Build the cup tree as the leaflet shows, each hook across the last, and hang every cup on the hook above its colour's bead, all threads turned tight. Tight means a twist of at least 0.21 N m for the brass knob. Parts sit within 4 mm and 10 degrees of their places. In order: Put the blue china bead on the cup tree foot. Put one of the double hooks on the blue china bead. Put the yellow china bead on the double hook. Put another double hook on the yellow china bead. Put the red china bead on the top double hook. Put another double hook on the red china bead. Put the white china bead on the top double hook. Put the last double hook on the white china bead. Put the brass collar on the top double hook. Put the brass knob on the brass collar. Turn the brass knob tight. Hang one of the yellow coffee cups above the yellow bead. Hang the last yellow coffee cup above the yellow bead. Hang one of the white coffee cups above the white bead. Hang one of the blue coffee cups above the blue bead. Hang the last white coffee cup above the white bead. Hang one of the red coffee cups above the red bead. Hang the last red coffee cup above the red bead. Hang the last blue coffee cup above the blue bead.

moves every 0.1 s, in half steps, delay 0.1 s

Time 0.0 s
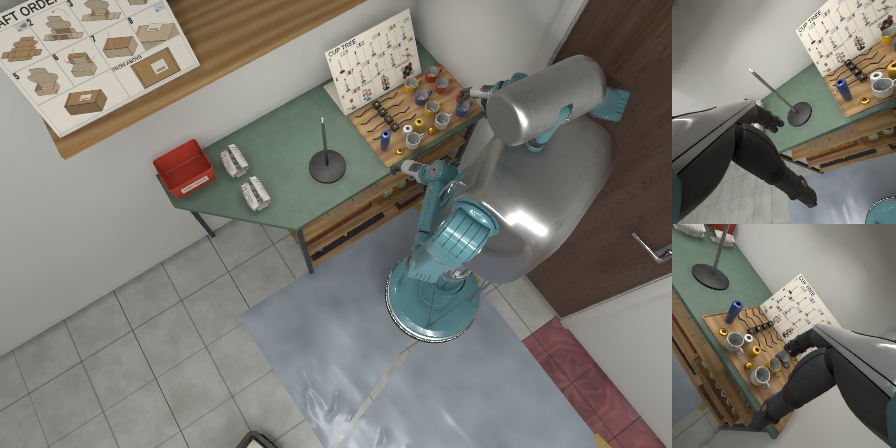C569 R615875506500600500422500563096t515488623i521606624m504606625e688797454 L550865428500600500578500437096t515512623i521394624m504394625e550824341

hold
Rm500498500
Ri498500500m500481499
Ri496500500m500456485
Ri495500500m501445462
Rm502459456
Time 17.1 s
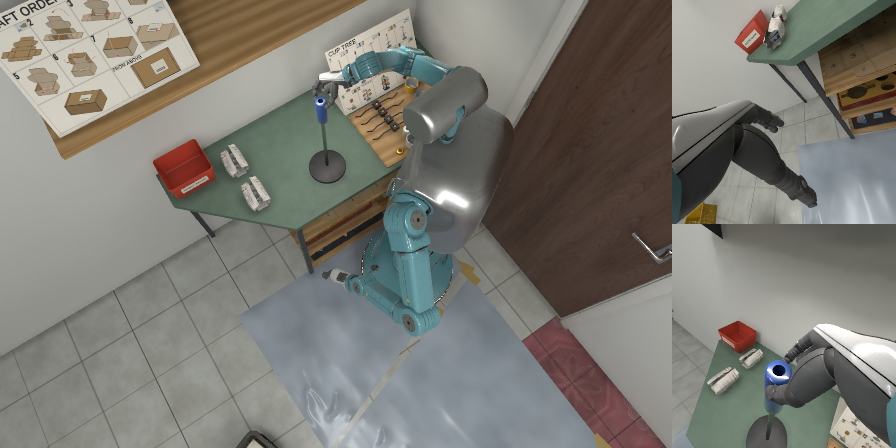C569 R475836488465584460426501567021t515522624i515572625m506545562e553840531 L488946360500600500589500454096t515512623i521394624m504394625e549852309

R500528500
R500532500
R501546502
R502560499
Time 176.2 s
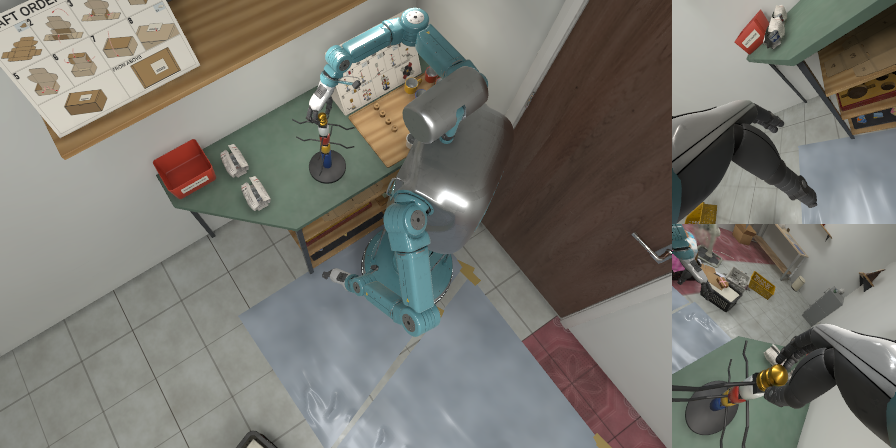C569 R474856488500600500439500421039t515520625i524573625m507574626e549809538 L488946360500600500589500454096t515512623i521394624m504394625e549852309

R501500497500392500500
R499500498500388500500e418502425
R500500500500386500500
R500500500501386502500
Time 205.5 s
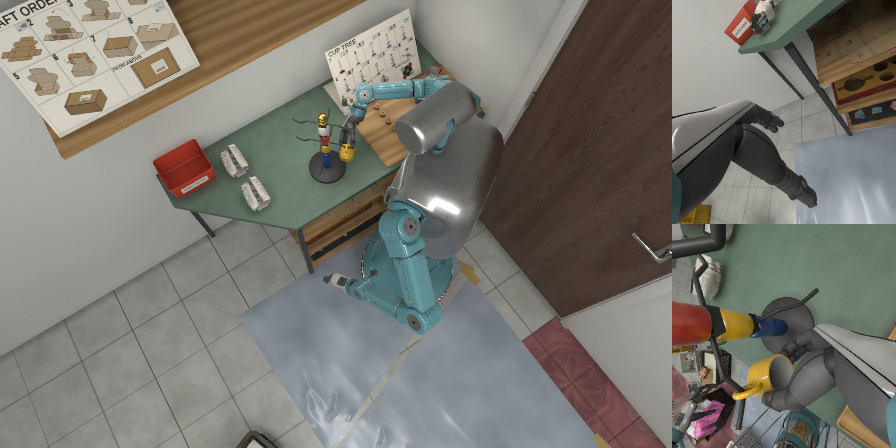C569 R497915490499528404455585526051t515514624i524580625m507580625e582877530 L488963360500600500589500454096t515512623i521394624m504394625e554870313

hold
Rt501512499i500494500m499494499
Rt500504500i500498500m500498500
Rt500499500i500501500m500501500
Rt500499500i500501500
Rt500499500i500502500m500502500
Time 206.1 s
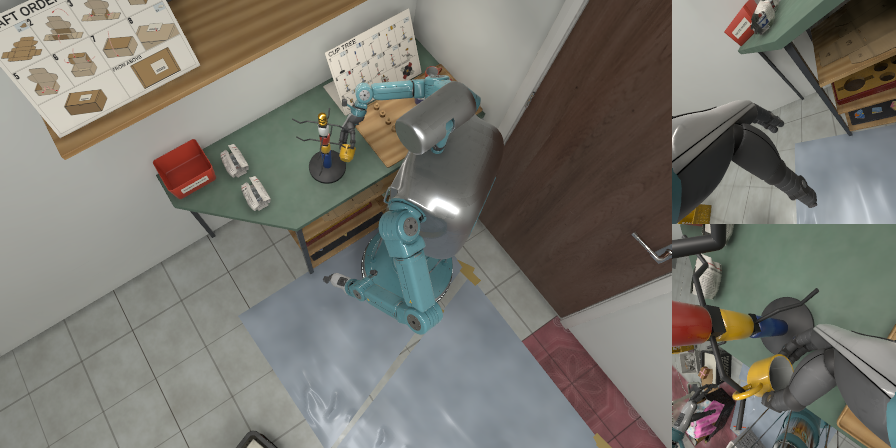C569 R497915490499528404455585526055t515512624i524582626m506581626e583877530 L488963360500600500589500454096t515512623i521394624m504394625e554870313

Rt500498500i500503500m500502500
Rt500497500i500504500m500504500
Rt500497500i500502500m500503500
R499500503t500497500i500502500m500503500
R500496514t500495500i500504500m500505500
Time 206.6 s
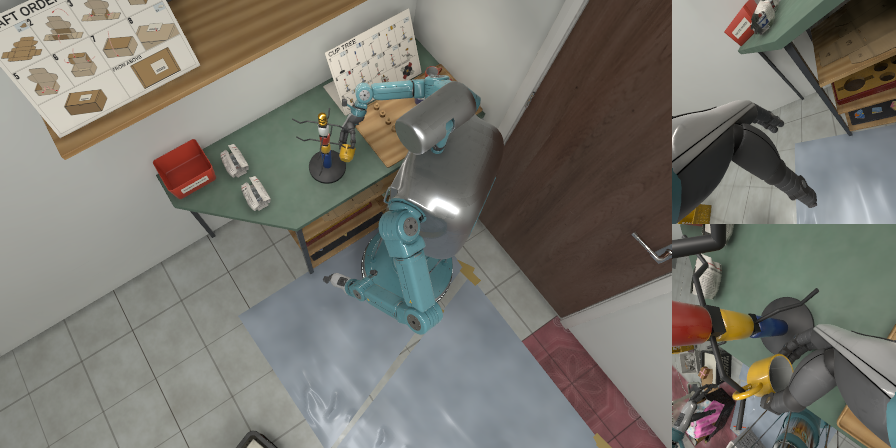C569 R497915490499528404455585526061t515509625i524585626m506585626e582877531 L488963360500600500589500454096t515512623i521394624m504394625e554870313

R500490532
R501486545
R501484552t500499500m500500499
R507476550499498503500
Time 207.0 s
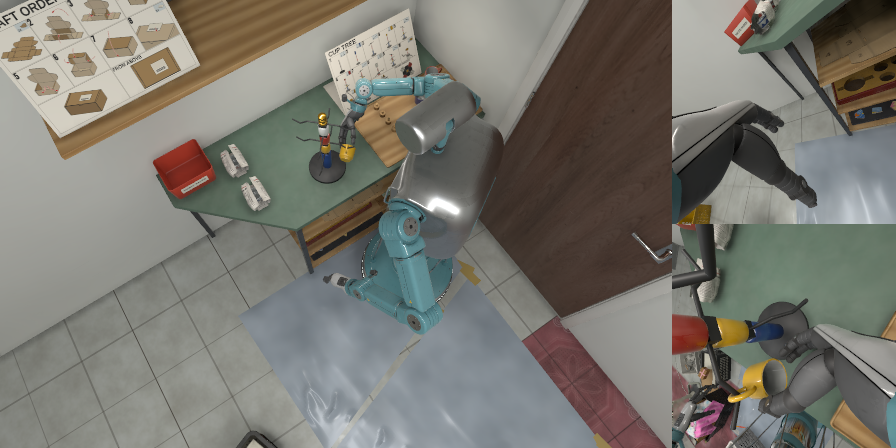C569 R497913497499528404455585526069t515505625i524589626m506589626e582874533 L488963360500600500589500454096t515512623i521394624m504394625e554870313

R516466545503496508500
R538454542506492516500
R561444544507488524500m500500501
R577444547510486529500
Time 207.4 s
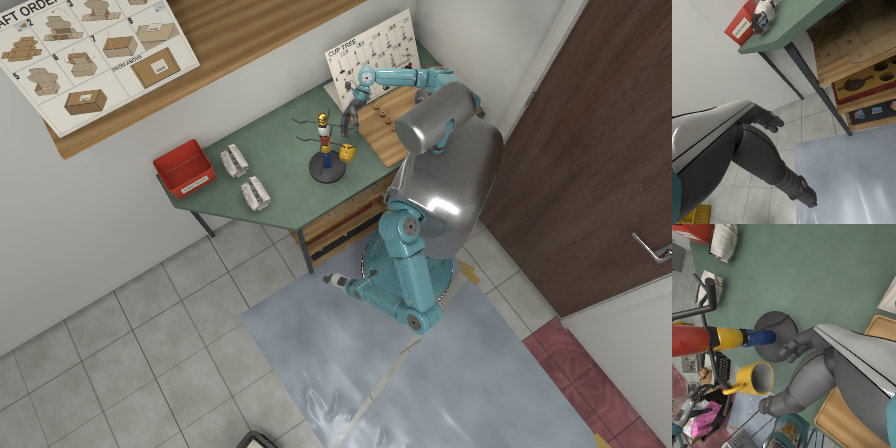C569 R503906506500531405447581526069t515504625i524589626m506589625e591869538 L488963360500600500589500454096t515512623i521394624m504394625e554870313

R585448547512486533500
R581454552515488533500
R576462560518488531500
R566474566522488526500
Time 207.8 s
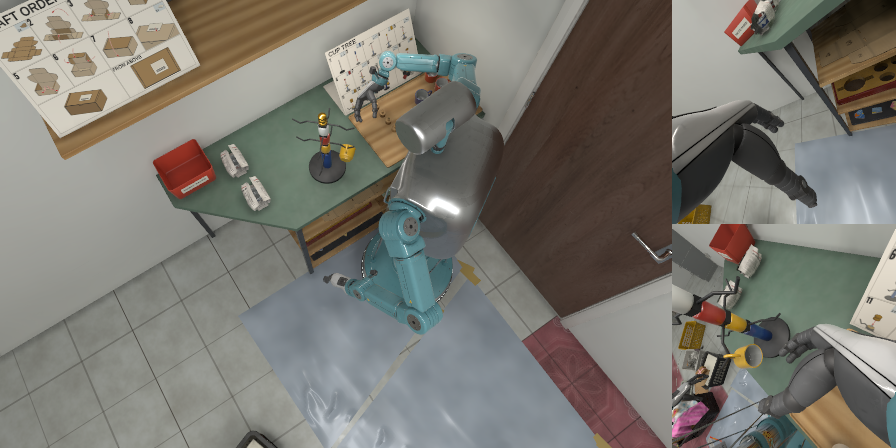C569 R519895517500541409428563528069t515504625i524589626m506589626e611856542 L488963360500600500589500454096t515512623i521394624m504394625e554870313

R558484572524488525500
R552494574527490523500e547438502
R551502569531490520500
R553508561533490517500
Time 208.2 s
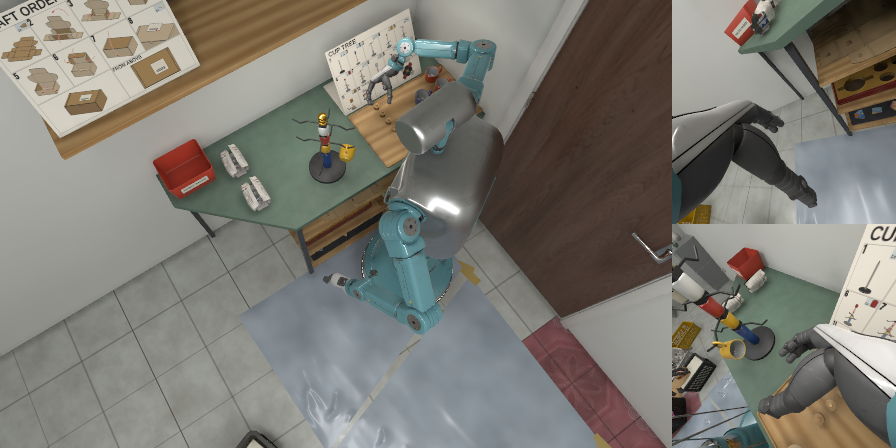C569 R531893532498557418416543532069t515504625i524589626m506589626e622843542 L488963360500600500589500454096t515512623i521394624m504394625e554870313

R557516556535490513500
R563522551537490511500
R571526544537490509500
R578532534536490507500
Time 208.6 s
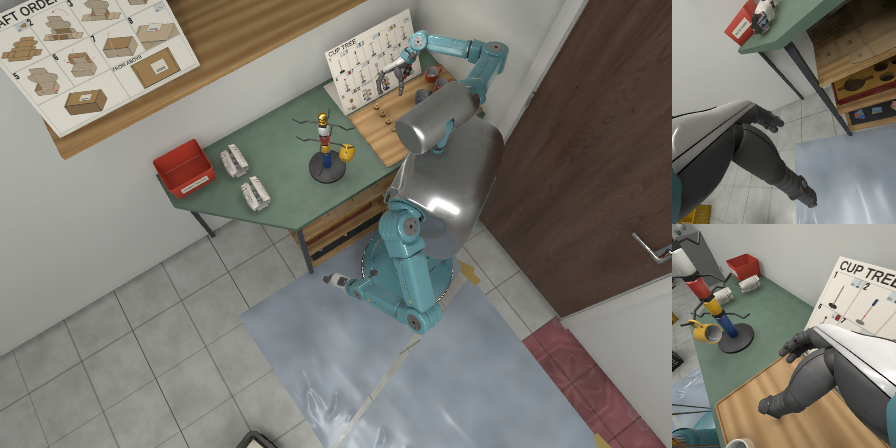C569 R543897545497576435410526535069t515504625i524589626m506589626e632849534 L488963360500600500589500454096t515512623i521394624m504394625e554870313

R583536526537488504500
R590540519536488503500
R593544512537488502500
R594548507537488502500
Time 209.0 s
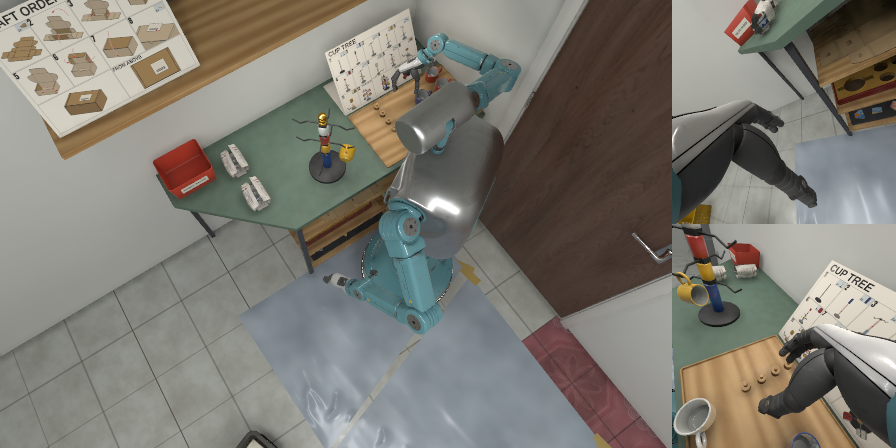C569 R561906551498590457406513533069t515504625i524589626m506589626e643856519 L488963360500600500589500454096t515512623i521394624m504394625e554870313

R592550503537486502500e545514419
R588554501536486500500e534524414
R580554497534486501500e520536412
R562550495529488500500e510532426
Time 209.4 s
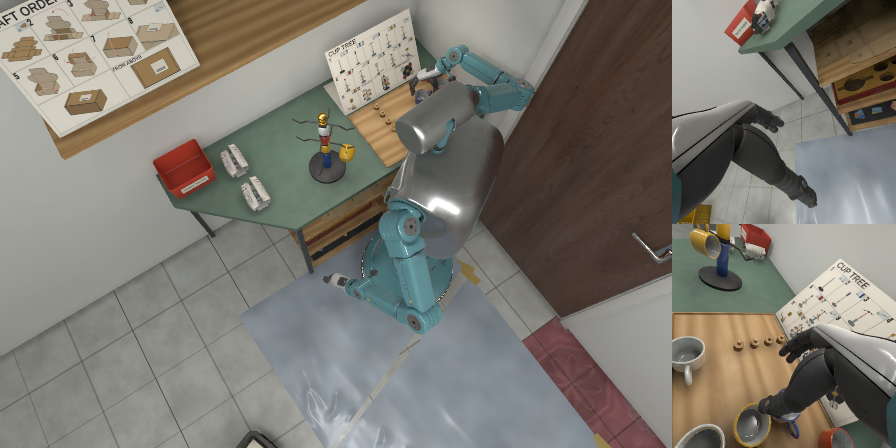C569 R580917552499598482404504526069t515504625i524589626m506589626e650862501 L488963360500600500589500454096t515512623i521394624m504394625e554870313

R543544495526490499500
R522534497521492498500
R511524498513494498500
R502512499
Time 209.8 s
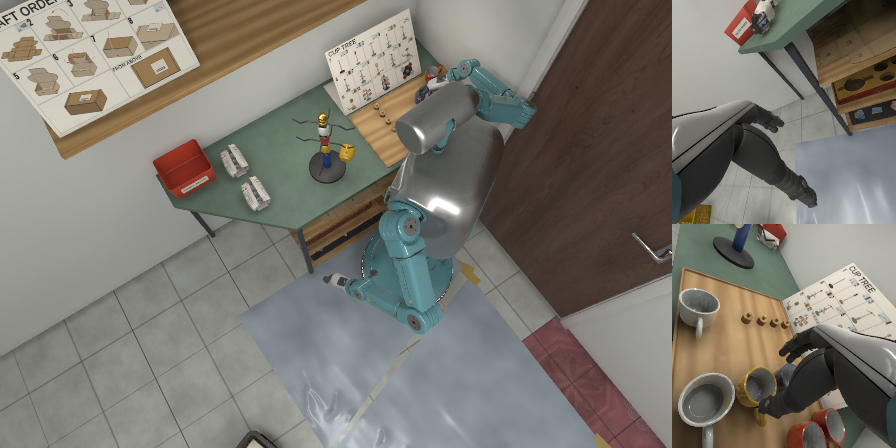C569 R588925552500600499402500520069t515504625i524589626m506589626e651865493 L488963360500600500589500454096t515512623i521394624m504394625e554870313

hold
R500500500
hold
hold
Re494512494
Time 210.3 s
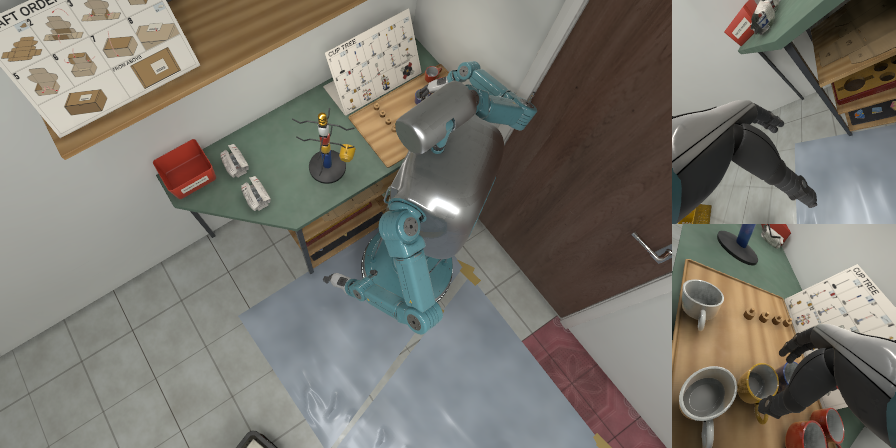C569 R589926552500600500402500519069t515504625i524589626m506589626e651865492 L488963360500600500589500454096t515512623i521394624m504394625e554870313

Re479536483
Re466552475
Re459556475
Re456554477
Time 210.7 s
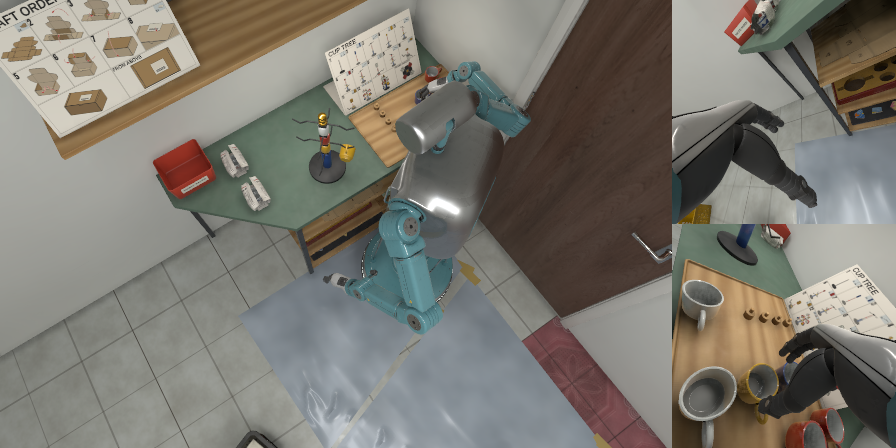C569 R589926552500600500402500519069t515504625i524589626m506589626e645874488 L488963360500600500589500454096t515512623i521394624m504394625e554870313

Re466538485
hold
hold
R500512500
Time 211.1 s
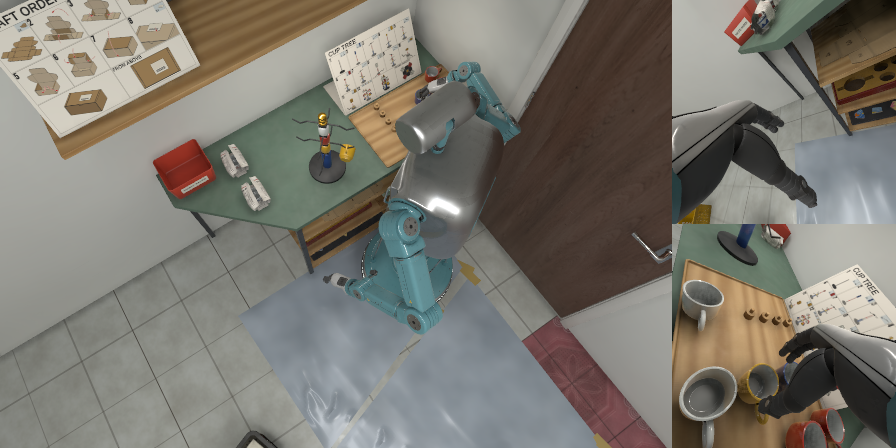C569 R589926552500600500402500519069t515504625i524589626m506589626e641879486 L488963360500600500589500454096t515512623i521394624m504394625e554870313

R501526497
R501536497
R501540497501498502500
R500538500
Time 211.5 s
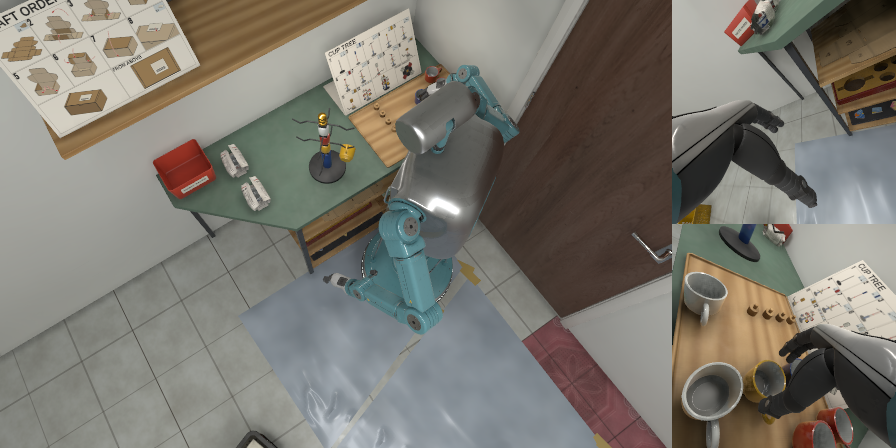C569 R589933552500600500402500519069t515504625i524589626m506589626e639880485 L488963360500600500589500454096t515512623i521394624m504394625e554870313

R500528500500500500500
R500514500
hold
hold
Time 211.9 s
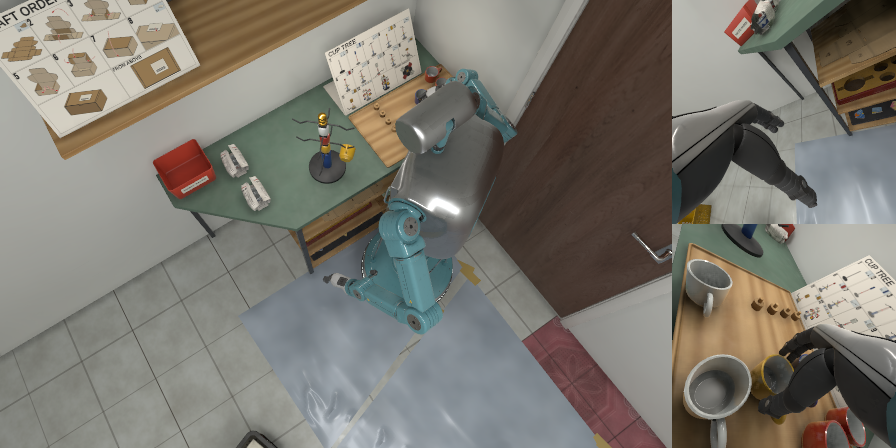C569 R589936552500600500402500519069t515504625i524589626m506588626e638881485 L488963360500600500589500454096t515512623i521394624m504394625e554870313

R500500500t500502500i499499500m500497500
Rt500504500i499496500m500495500
Rt500504500m500495500
Rt500504500i500496500m500495500
Rt500504500i500496500m500495500
Rt500504500i500496500m500495500
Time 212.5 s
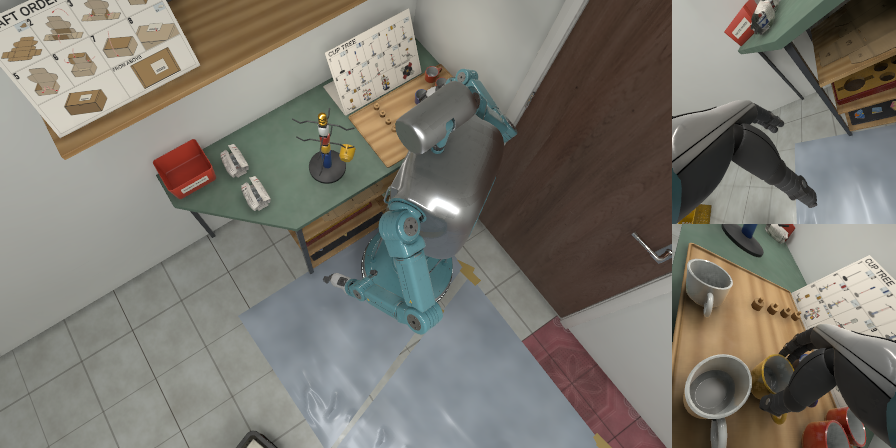C569 R589937552500600500402500519060t515509625i523585626m506582626e638881485 L488963360500600500589500454096t515512623i521394624m504394625e554870313

Rt500504500i500496500m500494500
Rt500499500i500496500m500499500
Ri500495500
Rt500503500i500499500m500497499
Rt501511499i500498499m500494498
Rt501517498i500495499m500492498
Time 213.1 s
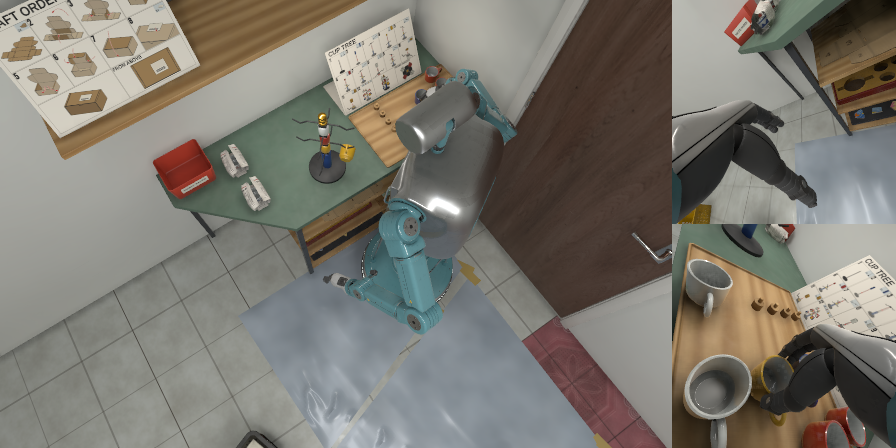C569 R589937552500600500402500519054t515510625i524580626m506578625e638881485 L488963360500600500589500454096t515512623i521394624m504394625e554870313

Rt501517498i499493499m500492498
Rt501517498i499492499m500490498
hold
hold
R500484500t500517498
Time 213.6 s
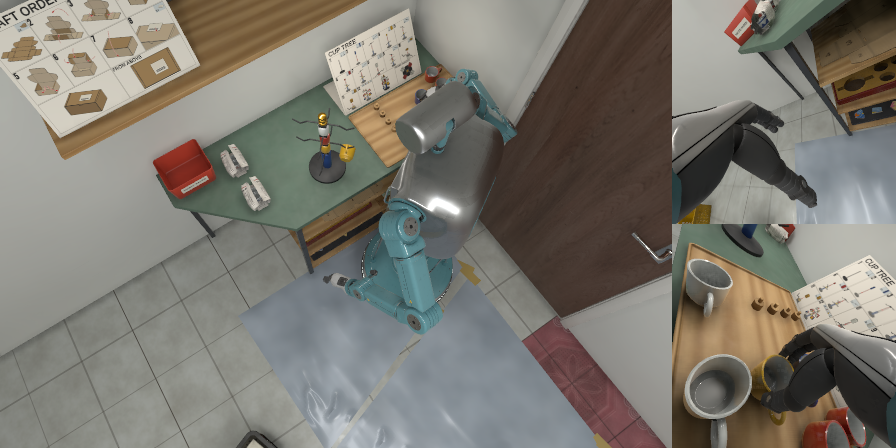C569 R589937552500600500402500519052t516512624i524579625m506578625e638881485 L488963360500600500589500454096t515512623i521394624m504394625e554870313

R500466500
R500448500
R500438500502498499500
R501438497507492500500
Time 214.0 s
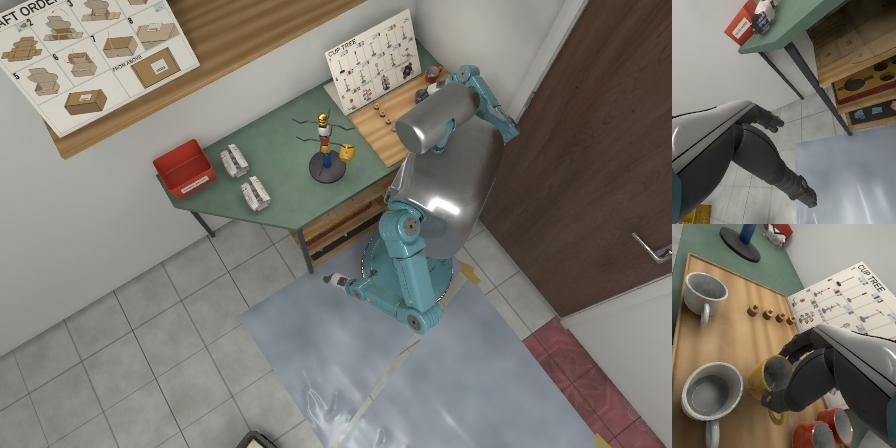C569 R589927552500600501402500518052t515512624i524579625m506578625e641878485 L488963360500600500589500454096t515512623i521394624m504394625e554870313

R499442498514484500500
R501448497521478498500e512490492
R499452498525476498500e510492491
R499458496523478499500
